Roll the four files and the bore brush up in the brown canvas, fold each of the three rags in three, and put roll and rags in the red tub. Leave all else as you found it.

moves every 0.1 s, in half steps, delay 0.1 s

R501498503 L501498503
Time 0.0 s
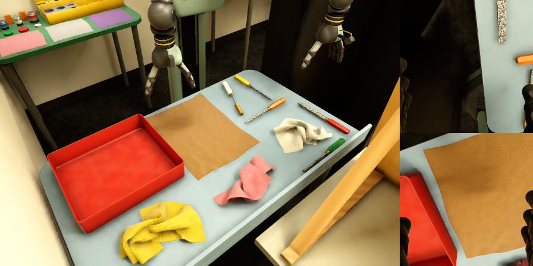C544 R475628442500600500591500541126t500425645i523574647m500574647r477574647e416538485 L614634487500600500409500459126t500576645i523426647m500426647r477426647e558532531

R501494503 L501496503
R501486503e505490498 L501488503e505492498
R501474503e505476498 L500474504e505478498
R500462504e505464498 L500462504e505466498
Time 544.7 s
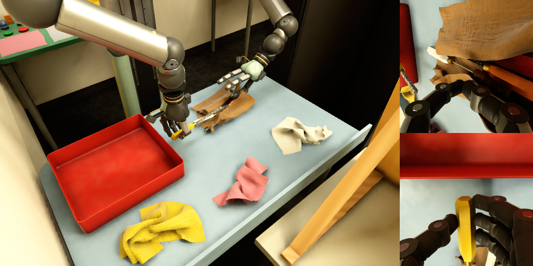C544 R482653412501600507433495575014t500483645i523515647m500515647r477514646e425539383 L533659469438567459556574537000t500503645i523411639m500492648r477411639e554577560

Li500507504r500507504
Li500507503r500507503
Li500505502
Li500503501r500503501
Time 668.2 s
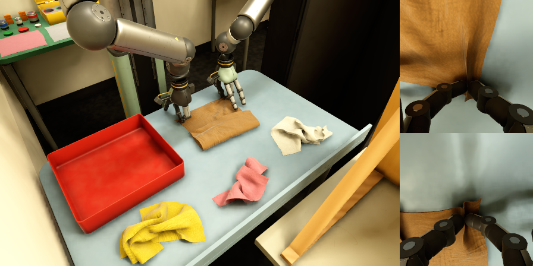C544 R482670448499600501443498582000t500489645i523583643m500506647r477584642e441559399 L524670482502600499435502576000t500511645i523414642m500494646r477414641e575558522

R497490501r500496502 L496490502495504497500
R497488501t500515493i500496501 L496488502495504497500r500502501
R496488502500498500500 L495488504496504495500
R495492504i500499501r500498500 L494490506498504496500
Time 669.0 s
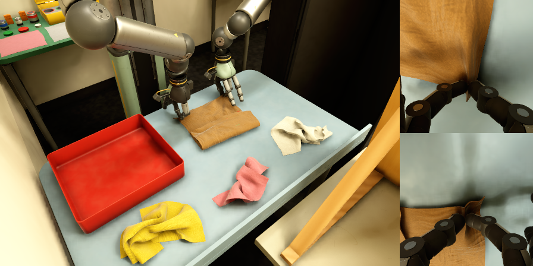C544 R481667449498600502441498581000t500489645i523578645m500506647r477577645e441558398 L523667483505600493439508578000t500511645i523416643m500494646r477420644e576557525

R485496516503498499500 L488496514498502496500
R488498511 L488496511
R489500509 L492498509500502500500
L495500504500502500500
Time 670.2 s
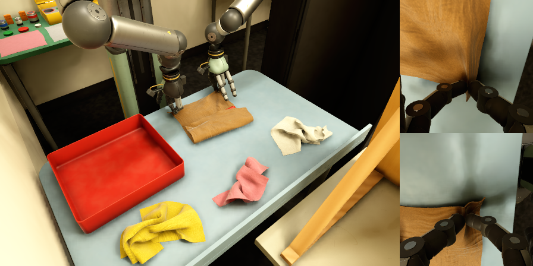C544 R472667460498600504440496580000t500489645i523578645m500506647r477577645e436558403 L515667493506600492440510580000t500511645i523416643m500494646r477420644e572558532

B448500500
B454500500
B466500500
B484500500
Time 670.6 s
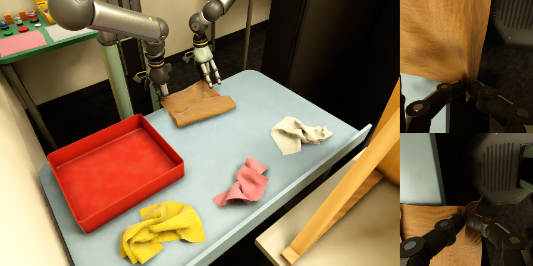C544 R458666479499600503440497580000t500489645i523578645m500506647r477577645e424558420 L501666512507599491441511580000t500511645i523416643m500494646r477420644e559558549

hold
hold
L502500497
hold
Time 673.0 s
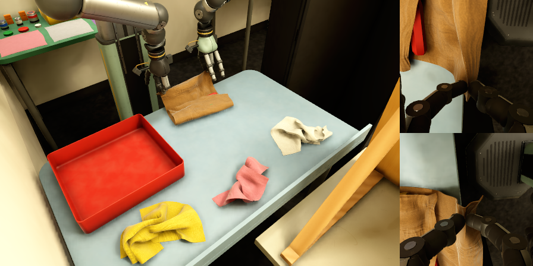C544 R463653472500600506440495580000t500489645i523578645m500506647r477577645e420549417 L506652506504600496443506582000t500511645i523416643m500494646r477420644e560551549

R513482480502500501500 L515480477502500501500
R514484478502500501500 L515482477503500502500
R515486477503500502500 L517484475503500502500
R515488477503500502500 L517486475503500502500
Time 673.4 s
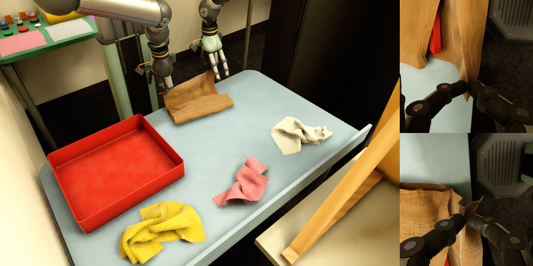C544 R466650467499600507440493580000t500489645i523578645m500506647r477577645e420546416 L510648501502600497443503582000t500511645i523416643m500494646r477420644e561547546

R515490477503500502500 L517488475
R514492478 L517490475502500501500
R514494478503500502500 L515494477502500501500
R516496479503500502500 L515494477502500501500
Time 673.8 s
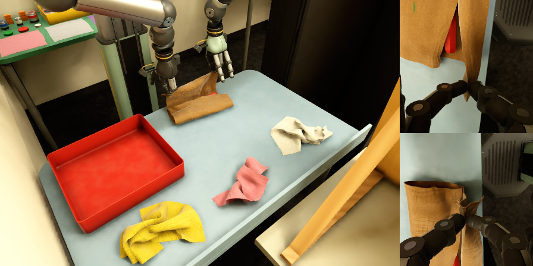C544 R470648462497599510440491579000t500489645i523578645m500506647r477577645e420543415 L514646495501600499443501582000t500511645i523416643m500494646r477419644e562545543

R516496479503500502500 L518494476
R514496478503500502500 L515496477
R514498478503500502500 L515498477
R514502478502500504500 L515500477
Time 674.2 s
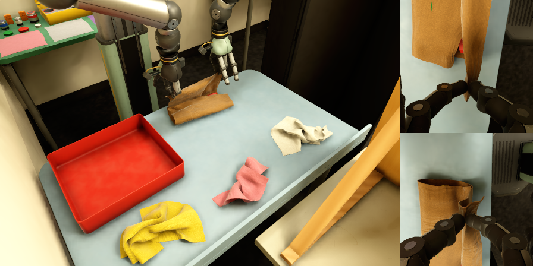C544 R473647458495599512440487579000t500489645i523578645m500506647r477577645e421542415 L518645491500600500443500582000t500511645i523416643m500494646r477419644e562544541

R514504478502500504500 L517502475500500500500
R515506477503500502500 L518506476e498494482
R515508477503500502500 L518508476
R514510478503500502500 L515510477
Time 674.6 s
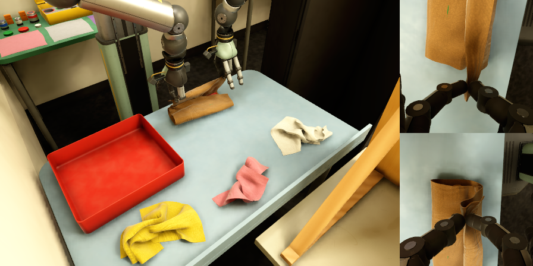C544 R477648453493599515441484579000t500490645i523578645m500506647r477577645e423542416 L522646485500600500443500582000t500511645i523416643m500494646r477420644e561543538

R513512480503500502500 L513512477
R512514482503500502500m500477487 L513514480500500500500
R512516482503500502500 L515516481
R509518482503500502500 L513518480502500501500
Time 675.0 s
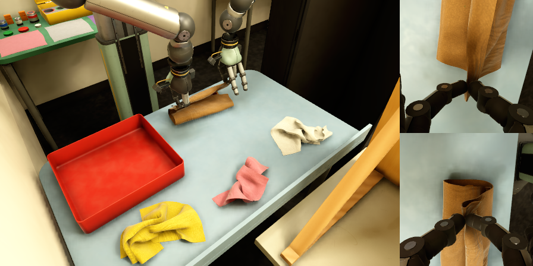C544 R481652447491598518441480578000t500490645i523578645m500506647r477577645e427543418 L526650479500600500443500582000t500511645i523416643m500494646r477419644e560544535

R511518483503500502500 L512520482503500502500
R510520485503500502500 L511520483
R508520488503500502500 L510520485502500501500
R505520489503500502500 L509522489502500501500
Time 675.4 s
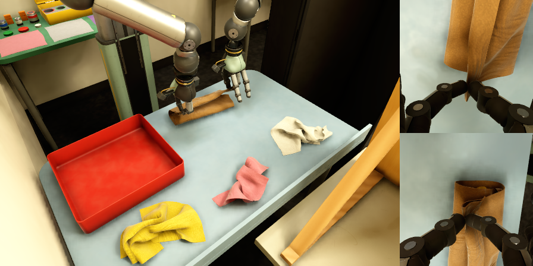C544 R483656444489597521441477578000t500490645i523578645m500506647r477577645e431545421 L529654476499600502443498582000t500511645i523416643m500494646r477419644e558546532

R507522490 L507524490502500501500
R507524490502500501500 L505524489
R506522492503500502500 L504522491502500501500
R502516494 L503518495
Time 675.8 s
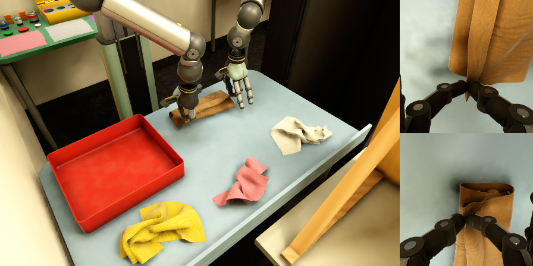C544 R485661441487596523442474577000t500490645i523578645m500506647r477577645e435547425 L531660473498600504443496582000t500511645i523416643m500494646r477419644e556549529

R501510496 L502512497
hold
L497500501
hold
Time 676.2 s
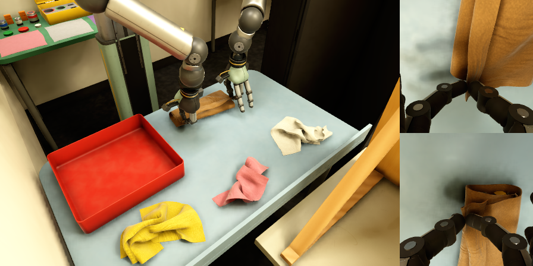C544 R486664440487596524442473577000t500490645i523578645m500506647r477577645e437549427 L532663472497600504443495582000t500511645i523416643m500494646r477420644e554550527

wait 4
R496498502
hold
hold
hold
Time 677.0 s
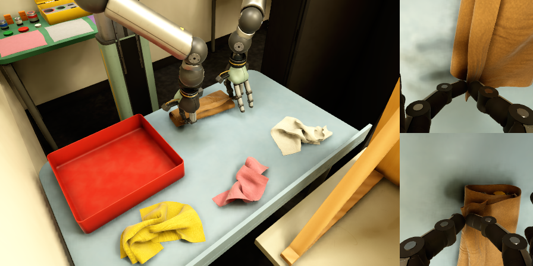C544 R486663441487596524442473577000t500490645i523578645m500506647r477577645e436549427 L531663472497600504443495582000t500511645i523416643m500494646r477419644e554550527

R497500501502500501500 L500498500
R498500499 L501498498
R501500498 L502498494
R502500497 L503500492
R502500494502500501500 L503500492
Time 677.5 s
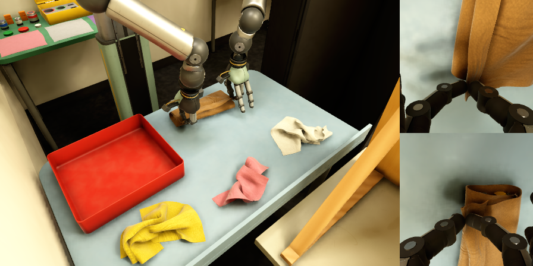C544 R486664440486596524442472577000t500490645i523578645m500506647r477577645e437549428 L532663472497600504443495582000t500511645i523416643m500494646r477420644e554550527

R503500492 L504500493
R504500493502500501500 L506500492
R504502493 L506500492
R502500494502500501500 L504500493
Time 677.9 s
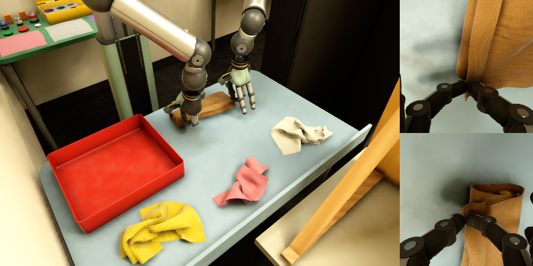C544 R488664439485596526442471576000t500490645i523578645m500506647r477577645e440550431 L533663469497600504443495582000t500511645i523416643m500494646r477419644e553551526

R501500496 L504500493
R499500494 L502498494
hold
hold
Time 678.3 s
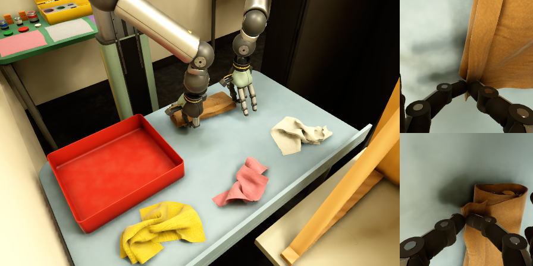C544 R488665437485595526442470576000t500490645i523578645m500506647r477577645e442550433 L535664468497600504443495582000t500511645i523416643m500494646r477420644e553551524

hold
hold
hold
hold
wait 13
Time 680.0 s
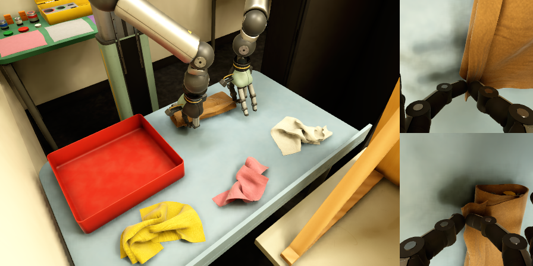C544 R488665437485595526442470576000t500490645i523578645m500506647r477577645e442550433 L535664468497600504443495582000t500511645i523416643m500494646r477419644e553551524

hold
hold
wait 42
R496494502 L494500501
R495490504 L490502501502500501500e493498486
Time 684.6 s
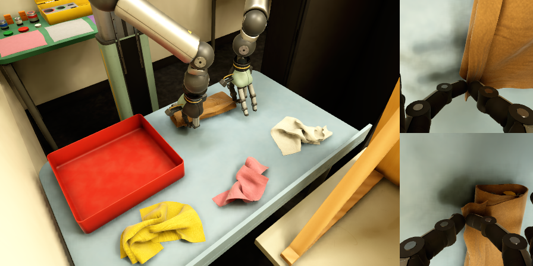C544 R488665437485595526442470576000t500490645i523578645m500506647r477577645e442550433 L535664468497600504443495582000t500511645i523416643m500494646r477420644e553551524

R492486504498500499500 L487504501
R489484505 L486502503502500501500
R490484508498500499500 L486500507503500502500
R491482511497500498500 L486496510505500503500
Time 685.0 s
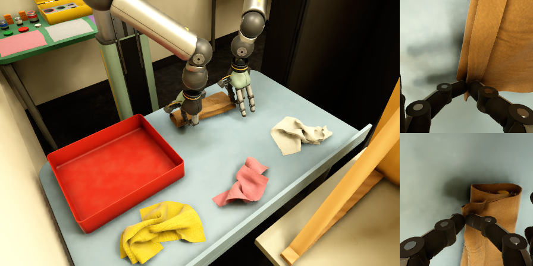C544 R488662438485596525442471576000t500490645i523578645m500506647r477577645e440549430 L532665468496600506443493582000t500511645i523416643m500494646r477420644e552551523

R491482511495500497500 L488494511505498503500
R489484509 L487494513505498503500
R489486512498500496500 L487494516505498503500
R489484512498500496500 L487494516505498503500
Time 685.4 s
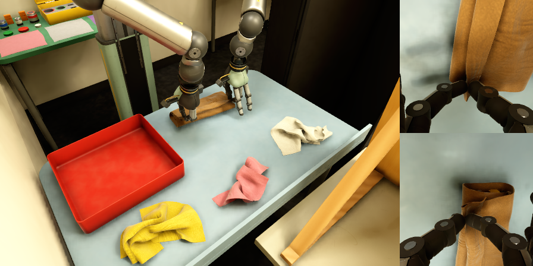C544 R486659440487596523442474577000t500490645i523578645m500506647r477577645e436546425 L530664471493599509443489581000t500511645i523416643m500494646r477420644e551551523

R489484512497500498500 L487494516507498504500
R489484512497500498500 L487496516507498504500
R488484514497500498500 L486496517507498504500
R488482514495500497500 L485496519507500504500
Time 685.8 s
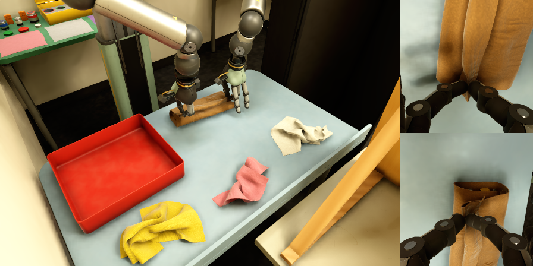C544 R484656442489597520441477578000t500490645i523578645m500506647r477577645e431545422 L528663474490599514442483579000t500511645i523416643m500494646r477419644e551551523

R488484514e488490489 L486498517505500503500
R488488514499500497500e492490490 L487498516505498503500
R491492511498500499500 L489496512
R494492506498500499500 L493496507503500502500
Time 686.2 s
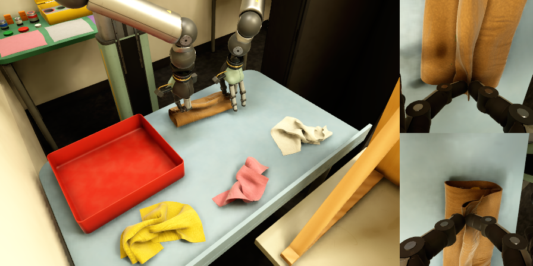C544 R482653445491598518441480578000t500490645i523578645m500506647r477577645e428543419 L525663477487598518441478578000t500511645i523416643m500494646r477420644e551552523

hold
hold
hold
hold
hold
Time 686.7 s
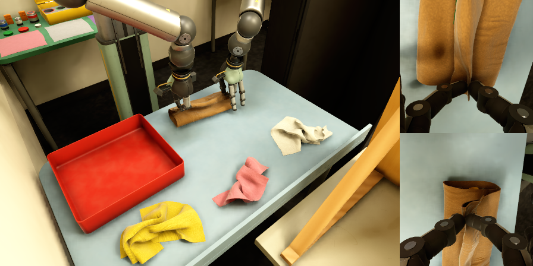C544 R482653445491598518441481578000t500490645i523578645m500506647r477577645e428542418 L525663478487597519442477578000t500511645i523416643m500494646r477420644e551552523

R497496505498500499500 L495500504
R494496508 L493500507
R493494510497500498500 L492500512502500501500
R492492512 L491498513503500502500
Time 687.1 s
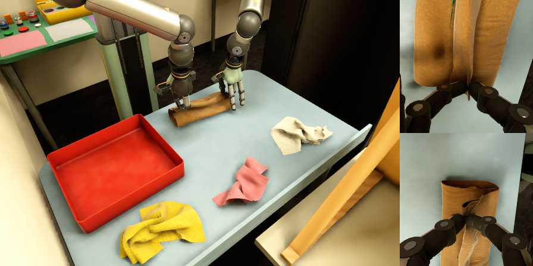C544 R481652446492598517441481578000t500490645i523578645m500506647r477577645e427542418 L524663479487597519442477578000t500511645i523416643m500494646r477419644e551552524

R491490513497500498500 L489498512503500502500
R490490512497500498500 L490498512
R489492512 L488498514502500501500
R489492512498500499500 L490498515503500502500
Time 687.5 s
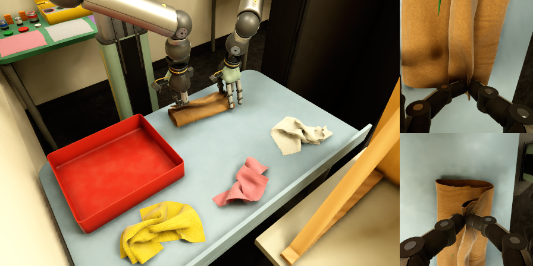C544 R480650449493599514440484579000t500490645i523578645m500506647r477577645e426542417 L522663481485597521442475578000t500511645i523416643m500494646r477419644e551553524

R490492515 L491496513
R491494513499500497500 L491494511
R492496509 L492494509
R493496507 L493496507502500501500
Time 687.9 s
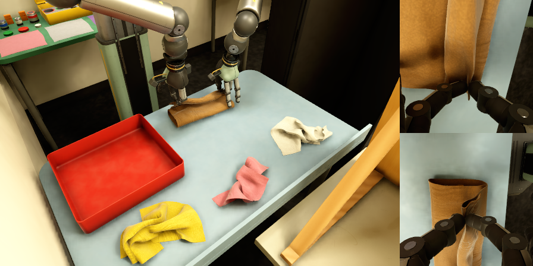C544 R478649451494599514440486579000t500490645i523578645m500506647r477577645e424542416 L520662484484596522442473577000t500511645i523416643m500494646r477420644e552553526

R495496504
hold
hold
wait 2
R496498502498500499500 L498494503498502499500e503492499
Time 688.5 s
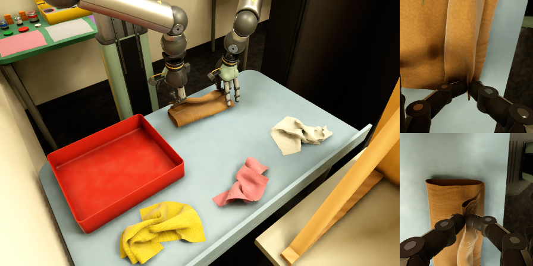C544 R478649452494599514440486579000t500490645i523578645m500506647r477577645e423541416 L520662484484596522442472577000t500511645i523416643m500494646r477420644e552553526

R495496504 L499490504e507488504
R492496504 L501484506496502499500e511488509
R491494506498500499500 L499478509494504498500
R490492508 L499474509493504496500
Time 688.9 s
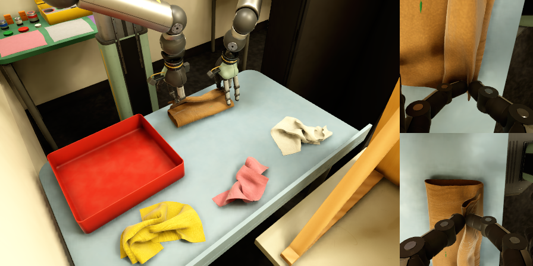C544 R477649452495599513440486579000t500490645i523578645m500506647r477577645e423541415 L520661485484596521443473578000t500511645i523416643m500494646r477420644e554551527

R490492508498500499500 L496472509493502496500
R490492508 L493470510492500494500
R491492511498500499500 L491470511493500493500
R489490512 L489468512493500493500
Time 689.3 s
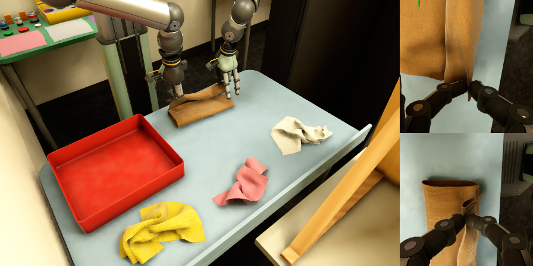C544 R475647453495599512440488579000t500490645i523578645m500506647r477577645e422541415 L520655486487598516444479580000t500511645i523416643m500494646r477419644e557548532

R490490512498500499500 L488466514490500493500
R491490511498500499500 L488466514490500493500
R493492507 L492470512492500494500
R495494504 L497476505493500496500
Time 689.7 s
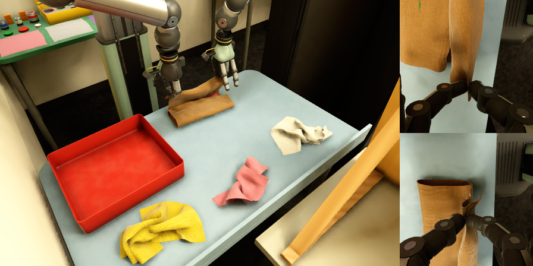C544 R474646456496599511440489579000t500490645i523578645m500506647r477577645e421540414 L518649489493599509443488581000t500511645i523416643m500494646r477420644e560546537

R497494501 L497480501496500495500
R500494500 L499482497498500496500
R500494500 L499482497497500498500
R500494500 L501486498497500498500
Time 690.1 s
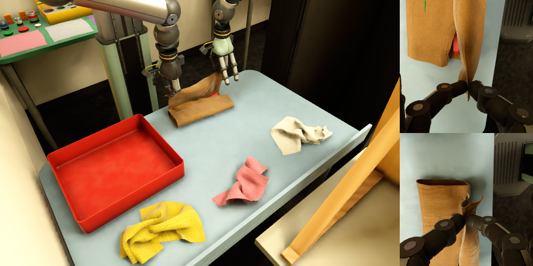C544 R473644456496599511440489579000t500490645i523578645m500506647r477577645e421540414 L518643489497600505443494582000t500511645i523416643m500494646r477419644e561544539

L500490500
L497494501498500499500
hold
hold
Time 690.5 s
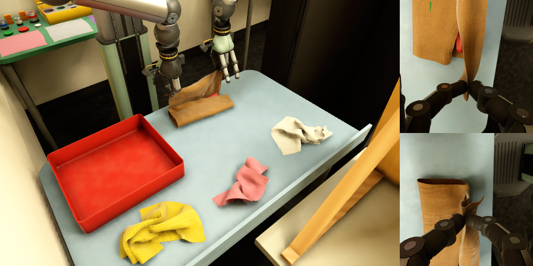C544 R474644456496599511440489579000t500490645i523578645m500506647r477577645e421540414 L518641489498600503443496582000t500511645i523416643m500494646r477419644e562543540

hold
R503500492 L504502493
R511502483502500501500 L512504482498500499500
R519506472503500502500 L520506470497502498500
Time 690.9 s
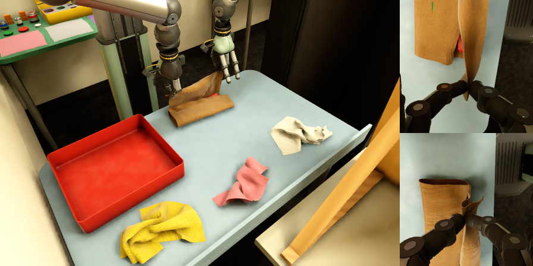C544 R474644455496599511440489579000t500490645i523578645m500506647r477577645e421539414 L519642488498600503443497582000t500511645i523416643m500494646r477420644e562543540

R523510465503500502500 L527508463498500496500e497494479
R526512464503500502500 L527510463498500496500
R524512468505500503500 L524512463497500498500
R518514473 L522514471
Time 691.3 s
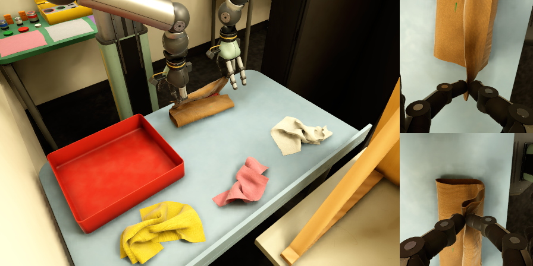C544 R479646449494599513440486579000t500490645i523578645m500506647r477577645e423539415 L524644481500600501443499582000t500511645i523416643m500494646r477420644e561542536

R514516478503500502500 L518518476
R512518482503500502500 L514520478500500500500
R512520482503500502500 L513522480
R508522484503500502500 L511524483502500501500
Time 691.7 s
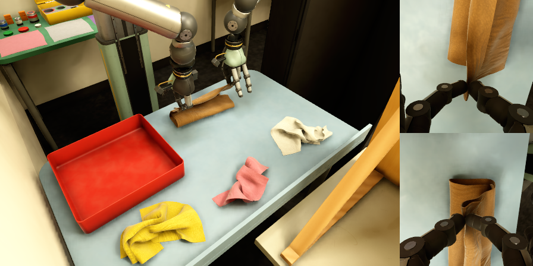C544 R483650443492598517440482578000t500490645i523578645m500506647r477577645e427541417 L529648475500600501443499582000t500511645i523416643m500494646r477420644e559544533

R507522486503500502500 L509524487
R507520490 L508522488
R506518492502500501500 L504520491500500500500
R504520493 L504520493
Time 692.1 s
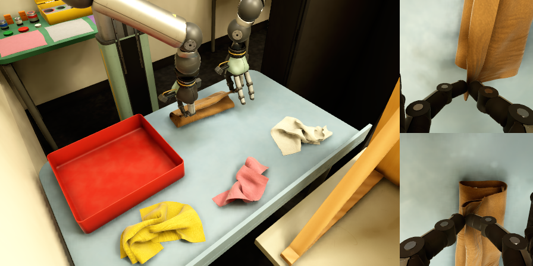C544 R486655440490598519441479578000t500490645i523578645m500506647r477577645e431543421 L531654471499600502443498582000t500511645i523416643m500494646r477420644e557546530

R503520495502500501500 L504520493502500501500
R501518496503500502500 L503518495
R501516496 L501516496
R499514497502500501500 L502516497500500500500
